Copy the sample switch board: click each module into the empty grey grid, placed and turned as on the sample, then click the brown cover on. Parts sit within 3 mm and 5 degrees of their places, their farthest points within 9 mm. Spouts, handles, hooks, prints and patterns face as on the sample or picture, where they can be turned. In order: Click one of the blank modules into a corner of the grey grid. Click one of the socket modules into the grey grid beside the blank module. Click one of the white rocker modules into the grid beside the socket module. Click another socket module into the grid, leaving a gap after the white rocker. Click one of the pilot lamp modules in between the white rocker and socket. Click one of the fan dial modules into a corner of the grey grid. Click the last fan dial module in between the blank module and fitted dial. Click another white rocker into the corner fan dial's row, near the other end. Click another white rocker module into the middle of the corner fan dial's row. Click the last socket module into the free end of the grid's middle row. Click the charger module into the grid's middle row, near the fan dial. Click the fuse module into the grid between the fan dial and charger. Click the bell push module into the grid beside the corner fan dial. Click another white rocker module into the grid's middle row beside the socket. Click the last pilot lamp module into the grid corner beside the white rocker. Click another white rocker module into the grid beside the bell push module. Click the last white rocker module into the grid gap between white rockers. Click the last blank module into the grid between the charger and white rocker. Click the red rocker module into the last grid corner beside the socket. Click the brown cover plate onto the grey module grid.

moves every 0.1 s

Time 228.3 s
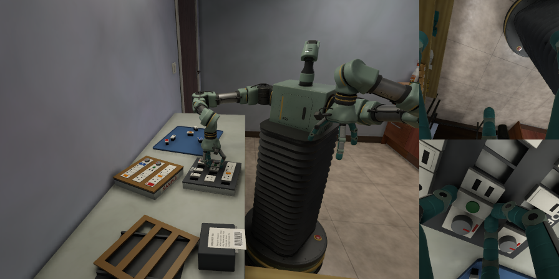C525 R497653496501600498403502524029t500452648i506507645m494507645e484592566 L604594430500600500431500572142t500582647i571459647m429459647e667560410

hold
Rt500496500i503501499m497501499
Rt500477498i506504500m494504500
hold
R501498501t500480497i506504500m493504500
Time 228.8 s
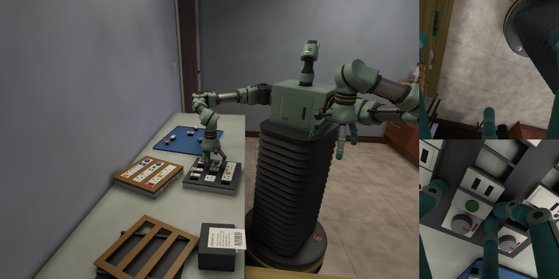C525 R497653496501600498403501524046t500434647i510510644m490509645e484592567 L604594430500600500431500572142t500582647i571459647m429459647e667560410

R501498500t500501499i503500501m497500501
Rt500508500i500498501m500498501
Rt500514500
Rt500509501i498498501m502498501
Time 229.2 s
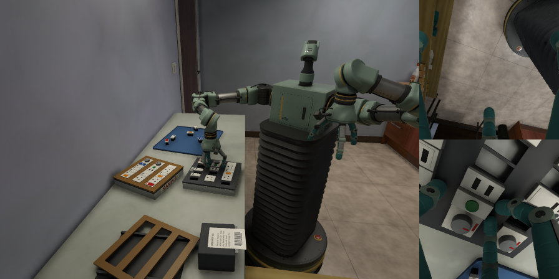C525 R497653496501600498403501524044t500441647i512509646m487509646e484591566 L604594430500600500431500572142t500582647i571459647m429459647e667560410

Rt500502500i499498501m501498501
Rt500498500
Rt500497500m501498500
Rm501497500
Rt500499500i500498499m501497499
Rm501497499
R500497501i501497499
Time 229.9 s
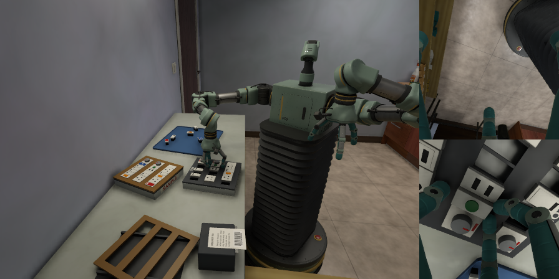C525 R497653496501600498403501524041t500442647i511507646m489507647e484591566 L604594430500600500431500572142t500582647i571459647m429459647e667560410

R500493501m501497499
R500488501m500498498
R501485501i500499500
R505486500501500501500i499501501m499500499
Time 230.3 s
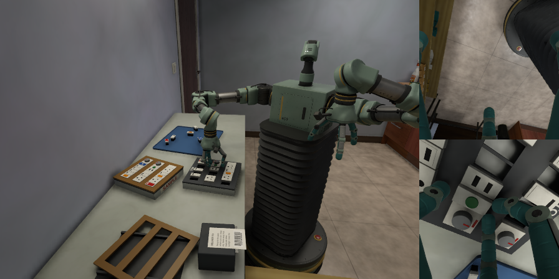C525 R497651496501600498403501524040t500442647i513505646m489505645e484590567 L604594430500600500431500572142t500582647i571459647m429459647e667560410

R511491499m499502501
R513495498502501501500
Rm500501502
hold
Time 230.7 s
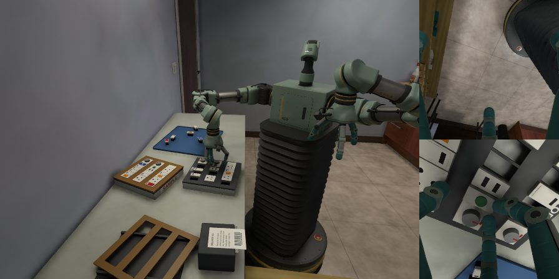C525 R500649496500600500403500525041t500442647i512507647m488507646e484588564 L604594430500600500431500572142t500582647i571459647m429459647e667560410

hold
hold
Rt500513500i495497500m505497500
Rt500519501
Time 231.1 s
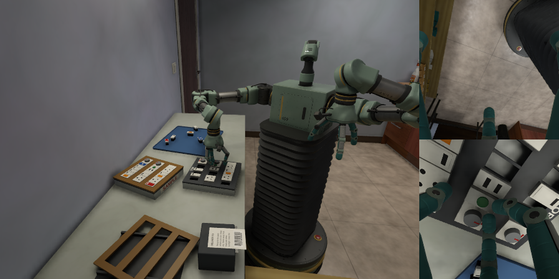C525 R500649496500600500403500525034t500448647i510506647m490506647e484588564 L604594430500600500431500572142t500582647i571459647m429459647e667560410

Rt500518501
Rt500516500
Rt500516499
Rt500513499
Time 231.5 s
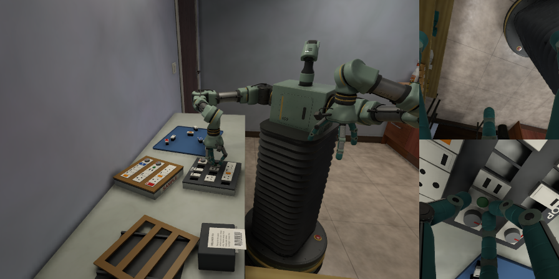C525 R500649496500600500403500525015t500470647i507504647m492504647e484588564 L604594430500600500431500572142t500582647i571459647m429459647e667560410

hold
hold
hold
R501504500
R501508500
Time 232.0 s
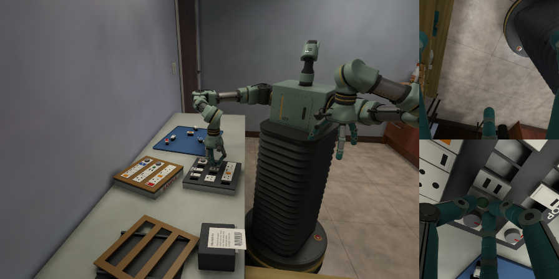C525 R500649496500600500403500525012t500475647i507504647m492504647e484588564 L604594430500600500431500572142t500582647i571459647m429459647e667560410

R501512500
R501513501
R502518502m501500499
R502523503500500500500t500501500i500500499
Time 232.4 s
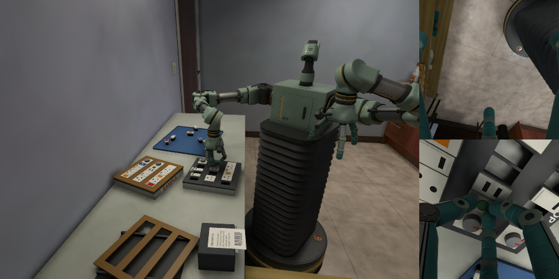C525 R501651495499600499403500525012t500475646i507504647m492504646e484590564 L605594430500600500431500572142t500582647i571459647m429459647e667560410

R502523503m502500499
R501519503t500501500m502500500
Rt500500501i501499501m502499501
Ri501498502m504497501
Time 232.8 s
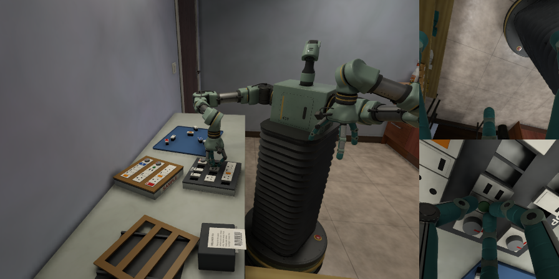C525 R501652495500600498403500525011t500477646i507505646m493505646e484591564 L605594430500600500431500572142t500582647i571459647m429459647e667560410

hold
hold
R501506503t500499501i501500501m499501501
R501492505m497503501
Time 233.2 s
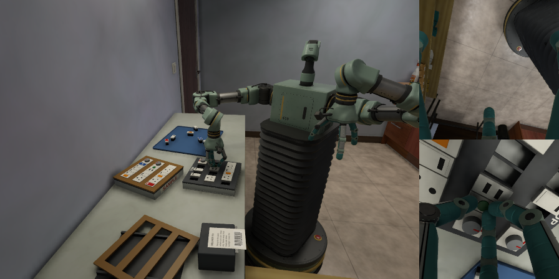C525 R501652495500600499403500525010t500476646i507504646m494503646e484591564 L605594430500600500431500572142t500582647i571459647m429459647e667560410

R499479515501503500500m495504501
R496467529500507500500m498502501
R492468546500512500500m501500500e500488544
R490478560500516500500m502499500
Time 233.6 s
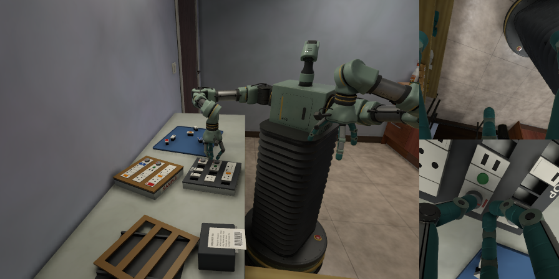C525 R499644504500600499406500533013t500475647i508504647m492505647e483586571 L604594430500600500431500572142t500582647i571459647m429459647e667560410

R487491568500519500500i499500500
R485497571500520500500
R485499572500520500500
R485499572501519500500
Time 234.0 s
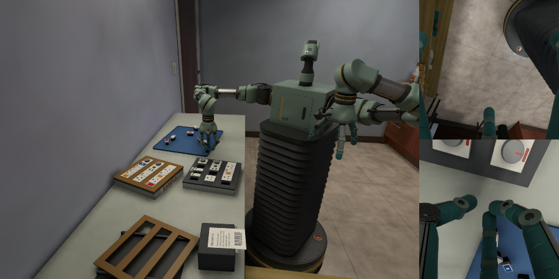C525 R493643526500600499415500552013t500475647i507504647m492505647e486587594 L604594430500600500431500572142t500582647i571459647m429459647e667560410

R486499572501519500500
R486499572501520500500
R486499572500520500500
R486499572500520500500
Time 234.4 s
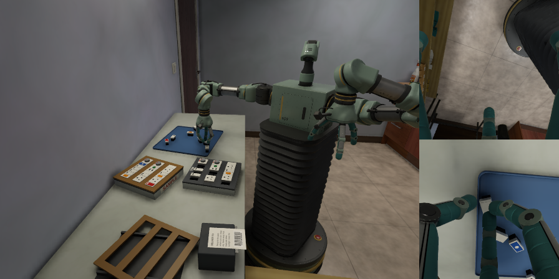C525 R488643549500600499428500570013t500475647i507504647m492505647e494586617 L604594430500600500431500572142t500582647i571459647m429459647e667560410

R486499572500520500500
R486499572501520500500
R486499572501520500500
R486499571501519500500
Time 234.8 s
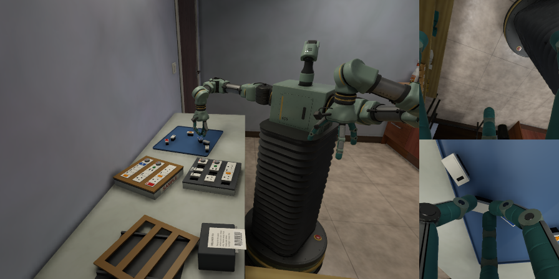C525 R483643572500600500445500584013t500475647i507504647m492505647e507585636 L604594430500600500431500572142t500582647i571459647m429459647e667560410

R487504570501519500500
R487511565500518501500
R491519551500514501500e527501522
R494522533500509501500
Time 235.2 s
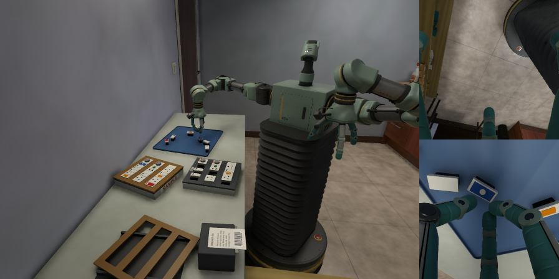C525 R478647591500600500462500592013t500475647i507504647m492505647e520584647 L604594430500600500431500572142t500582647i571459647m429459647e667560410

R498517516
R500510506
hold
hold
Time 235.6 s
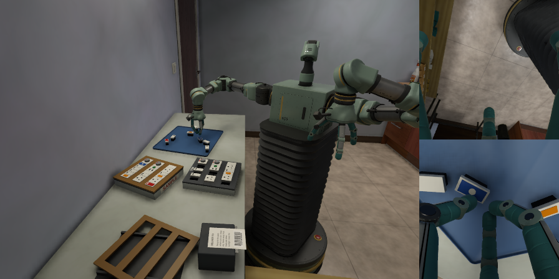C525 R478651594499600500464500593013t500475647i507504647m492505647e522585649 L604594430500600500431500572142t500582647i571459647m429459647e667560410

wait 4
R501498499
hold
hold
hold
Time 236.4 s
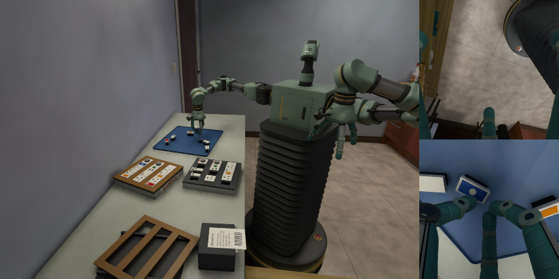C525 R478651594499600500464500593013t500475647i507504647m492505647e522585649 L604594430500600500431500572142t500582647i571459647m429459647e667560410

Rt500488500i501501500m499500500
Rt500482502
Rt500482501
Rt500482500
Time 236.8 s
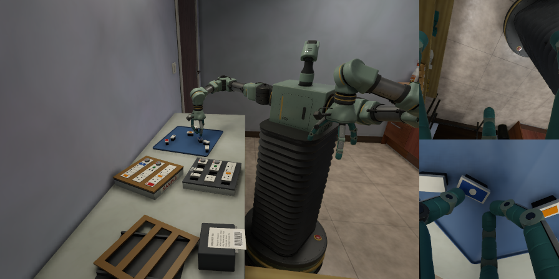C525 R478651594499600500464500593026t500457648i508505647m492505647e522585649 L604594430500600500431500572142t500582647i571459647m429459647e667560410

Rt500484498
Rt500488498
hold
hold
Rt500499500
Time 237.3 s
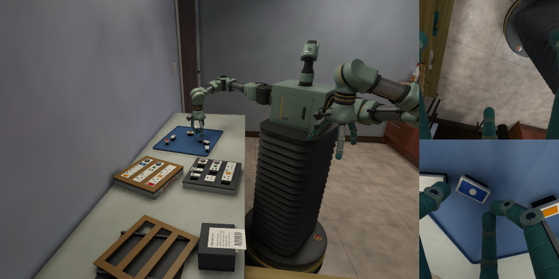C525 R478651594499600500464500593036t500442646i508505647m492505647e522585649 L604594430500600500431500572142t500582647i571459647m429459647e667560410

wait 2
R501508500500500499500
R501518501
R501524501
R502522501
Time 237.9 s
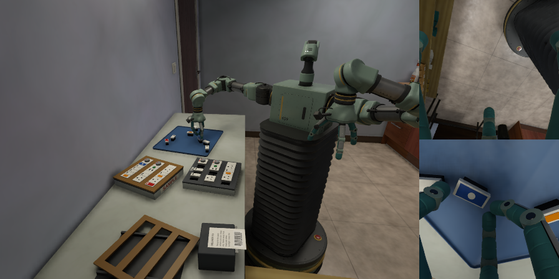C525 R478655594500600500464500593036t500442646i508505647m492505647e521585648 L604594430500600500431500572142t500582647i571459647m429459647e667560410

R502515500
hold
hold
R501499500
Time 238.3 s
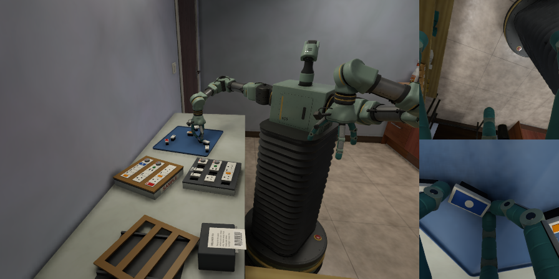C525 R478659594500600500464500593036t500442646i508505647m492505647e521585648 L604594430500600500431500572142t500582647i571459647m429459647e667560410

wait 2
Rt500520500i492495494m508495494
hold
Rt500520499i492495494m509495494
Rt500523497i488491492m512491492
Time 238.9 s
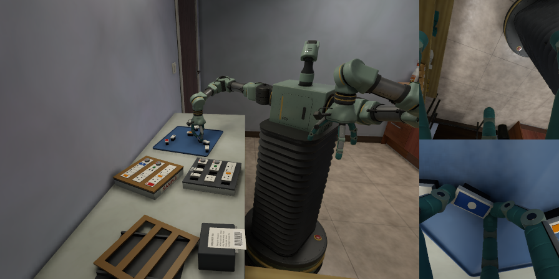C525 R478659594500600500464500593029t500450647i506506646m494506646e521585648 L604594430500600500431500572142t500582647i571459647m429459647e667560410

Rt500525496
Rt500523496
Ri489488491m511488491
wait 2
R501485500
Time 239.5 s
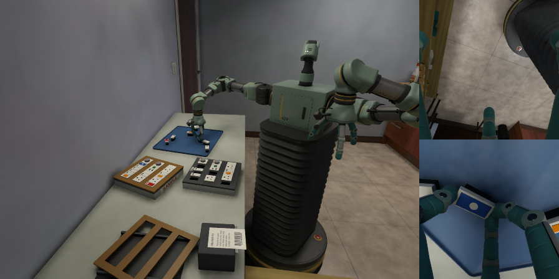C525 R478659594500600500464500593029t500452648i506507646m494507646e521585648 L604594430500600500431500572142t500582647i571459647m429459647e667560410

R501471499
R501457491500498500500
R501453480500495500500
R501462462500489500500
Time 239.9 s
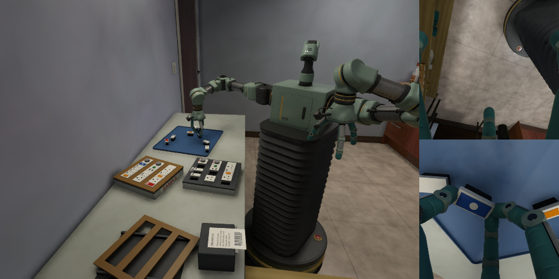C525 R478649592500600500462500593029t500452648i506507646m494507646e520584647 L604594430500600500431500572142t500582647i571459647m429459647e667560410

R501476445500484500500
R501489433500480500500
R502496428500479500500
R502499426500478500500
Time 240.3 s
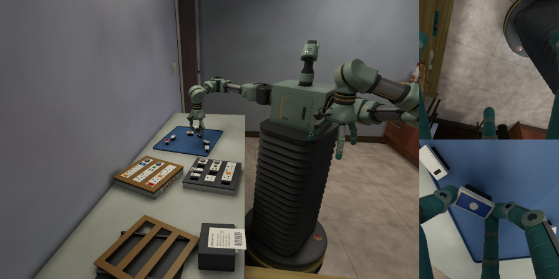C525 R478643573500600500445500584029t500452648i506507646m494507646e508585636 L604594430500600500431500572142t500582647i571459647m429459647e667560410

R502500426499478500500e454504443
R502500426499478500500e457503439
R502500426499478500500e461501436
R502501426499478500500e465501434
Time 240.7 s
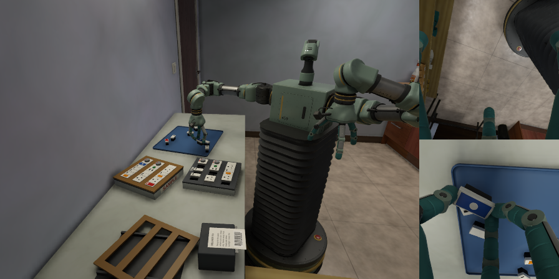C525 R479644549501600500427501568029t500452648i506507646m494507646e495586618 L604594430500600500431500572142t500582647i571459647m429459647e667560410

R501501426499478500500
R501500426499478500500
R501500426499478500500
R502500426499478500500
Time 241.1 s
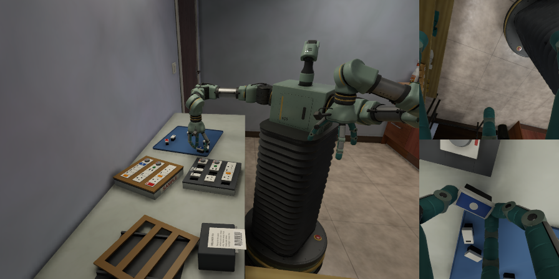C525 R479644525501600499412501548029t500452648i506507646m494507646e486587596 L604594430500600500431500572142t500582647i571459647m429459647e667560410

R502500429499479500500
R502500439499482501500
R501499453499486501500
R501499471
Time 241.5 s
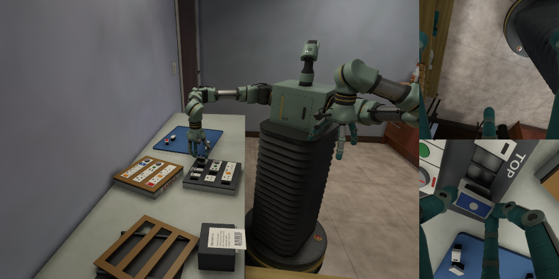C525 R480645504501600499404501529029t500452648i506507646m494507646e483586576 L604594430500600500431500572142t500582647i571459647m429459647e667560410

hold
hold
hold
hold
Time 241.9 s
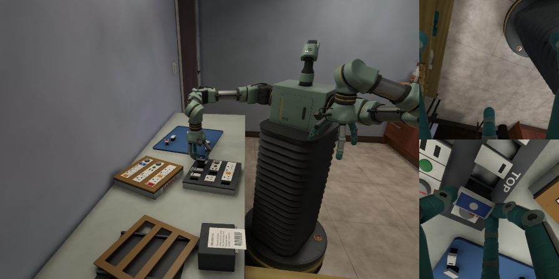C525 R480645501501600499403501525029t500452648i506507646m494507646e483586572 L604594430500600500431500572142t500582647i571459647m429459647e667560410

hold
hold
hold
R500499502
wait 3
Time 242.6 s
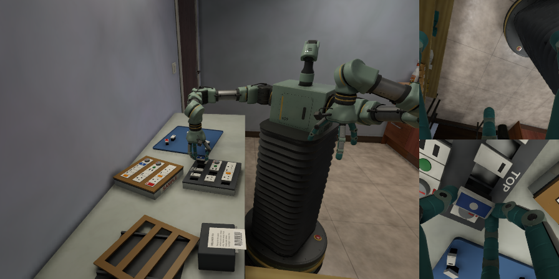C525 R480645501501600499403501526029t500452648i506507646m494507646e483586572 L604594430500600500431500572142t500582647i571459647m429459647e667560410

hold
R501504501500499500500
R501510502499498500500
R501514502
R500515501
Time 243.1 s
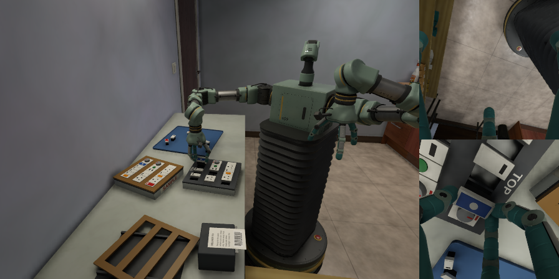C525 R480648501501600498403501524029t500452648i506507646m494507646e483587573 L604594430500600500431500572142t500582647i571459647m429459647e667560410

R501514501
R501513501
R501513501
R501512501
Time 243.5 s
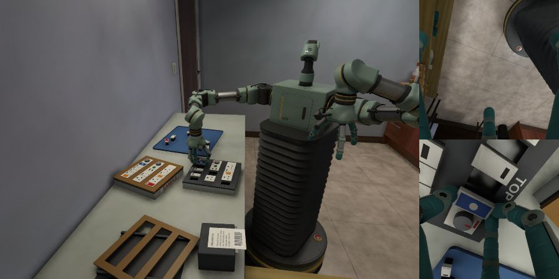C525 R480652501501600498403502524029t500452648i506507645m494507646e484590573 L604594430500600500431500572142t500582647i571459647m429459647e667560410

R501510501
hold
R500502501
R500498501
hold
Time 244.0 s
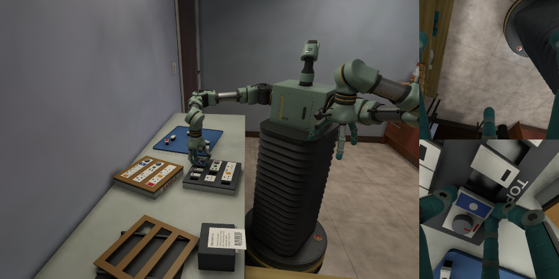C525 R480653501501600498403502524029t500452648i506507645m494507645e484591573 L604594430500600500431500572142t500582647i571459647m429459647e667560410

hold
hold
Rt500496500i503501499m497501499
Rt500477498i506504500m494504500
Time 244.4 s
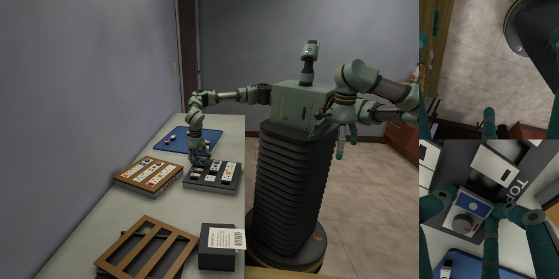C525 R480653501501600498403502524032t500449648i507508645m493508645e484591573 L604594430500600500431500572142t500582647i571459647m429459647e667560410

Ri506503500m494503500
R501498501t500480497i507504500m493504500
Rt500501500i503500501m497500501
Rt500509500i500498501m500498501
